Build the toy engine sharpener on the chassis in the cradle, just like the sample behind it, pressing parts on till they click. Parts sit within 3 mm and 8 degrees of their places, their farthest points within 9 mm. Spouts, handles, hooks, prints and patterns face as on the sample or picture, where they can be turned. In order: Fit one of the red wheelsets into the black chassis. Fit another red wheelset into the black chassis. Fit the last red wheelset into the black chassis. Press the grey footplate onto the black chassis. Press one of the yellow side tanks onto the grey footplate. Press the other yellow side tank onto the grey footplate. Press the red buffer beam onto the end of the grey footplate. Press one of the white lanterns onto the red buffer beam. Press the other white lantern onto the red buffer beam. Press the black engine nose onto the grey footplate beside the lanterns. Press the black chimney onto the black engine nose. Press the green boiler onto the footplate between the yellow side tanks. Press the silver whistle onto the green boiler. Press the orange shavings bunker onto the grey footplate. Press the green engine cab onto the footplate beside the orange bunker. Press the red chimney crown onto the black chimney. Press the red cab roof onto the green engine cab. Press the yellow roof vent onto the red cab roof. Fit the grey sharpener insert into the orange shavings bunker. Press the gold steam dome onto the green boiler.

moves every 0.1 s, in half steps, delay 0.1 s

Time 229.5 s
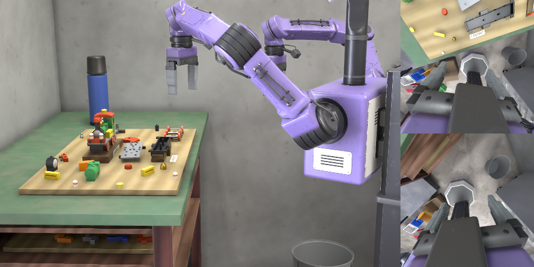C514 R562583736500600500555500584094e640537765 L485568668500600500555500584094e522529594

hold
B505500505
B516500517
B532501534
L490504500 B547502549
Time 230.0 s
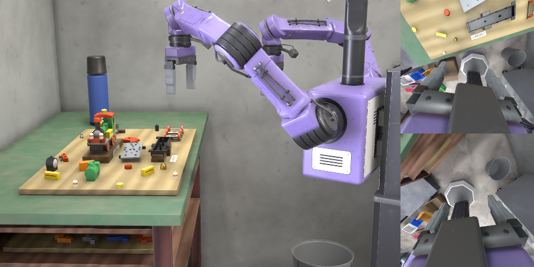C514 R557582736499600500553501585094e636537767 L483567666499600500552500585094e521529594

R486504501 B557503559
B560503561
B556503558
L506498496 B547502549
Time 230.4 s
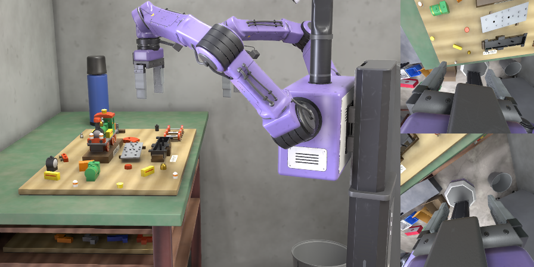C514 R521583736500600499538500592094e598537778 L459569655500600500538500593094e511529589

B534501536
R508498500 L508498500 B518501518
R508498502 L506496502
L508494504 B500500500
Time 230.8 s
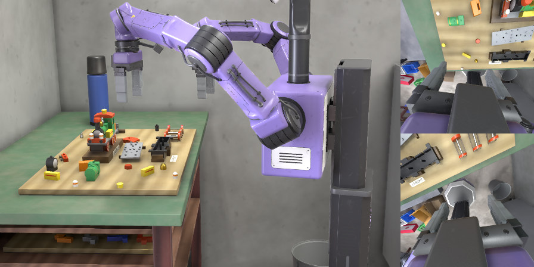C514 R503583733501600500530500595094e571537783 L449569647501600500529500596094e505529585

R508496502 B501500501
B503500503
B505500505
B506500506
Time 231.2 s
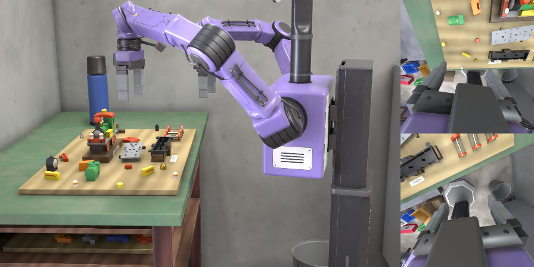C514 R504583733500600499529501596094e571537783 L449568647500600500529500596094e505529586

B506500507
B506500507
B507500508
B508500508
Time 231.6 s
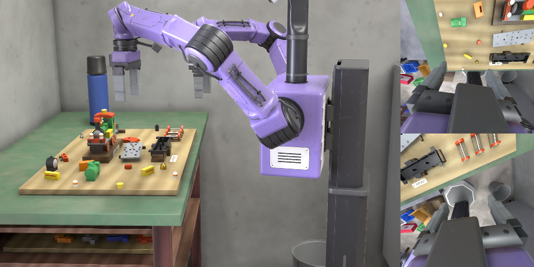C514 R500583732500600499527501596094e566537783 L447568645500600500527500596094e504529585

B509500509
B510500510
B510501511
B511501511
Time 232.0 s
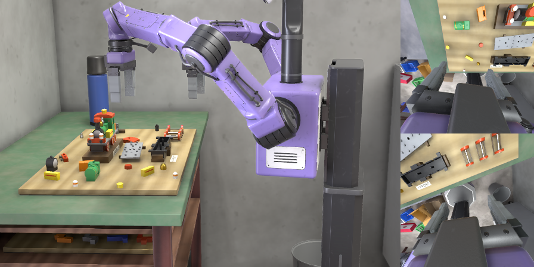C514 R494583731500600499525501597094e560537784 L444568642500600500525500597094e503529584

B511501511
B511500510
B511500511
B512501512
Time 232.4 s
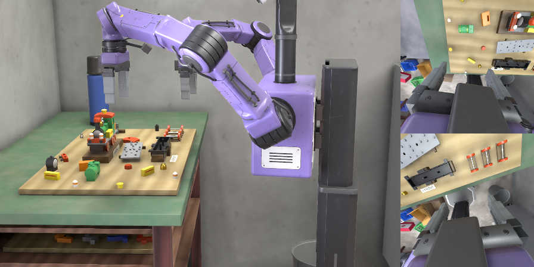C514 R488583729500600499522500598094e552537784 L440568639500600500522500598094e501529583

B512501513
B511501511
B511500510
B511500511
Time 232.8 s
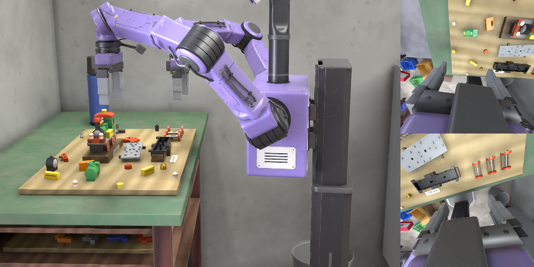C514 R481583727500600500518500598094e543537784 L437568635500600500518500598094e499529581

B511500511
B510500511
B510500510
B509500510
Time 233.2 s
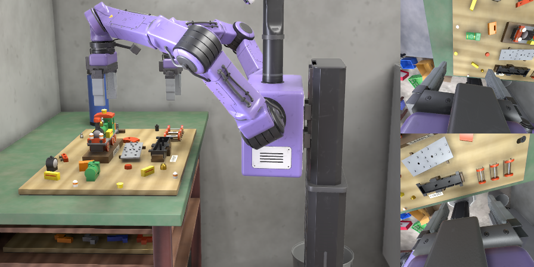C514 R475583725500600500515500599094e535537784 L433568632500600500515500599094e498529580

B509500509
B508500508
B507500508
B506500507
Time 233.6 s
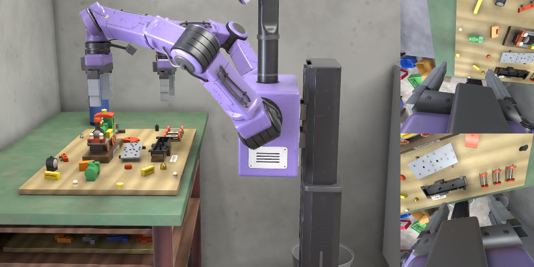C514 R470583723500600499513500599094e528537784 L431568629500600500513500599094e496529579

B505500506
B505500505
B504500504
B503500503
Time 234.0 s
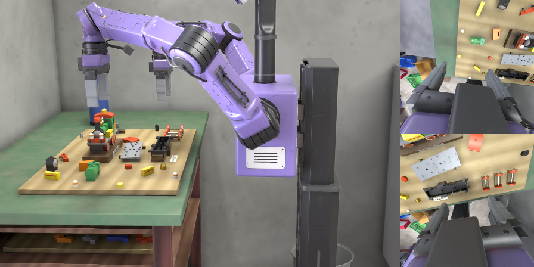C514 R467583722500600499511500599094e524537784 L430568627500600500511500599094e496529578

hold
hold
L502500500
hold
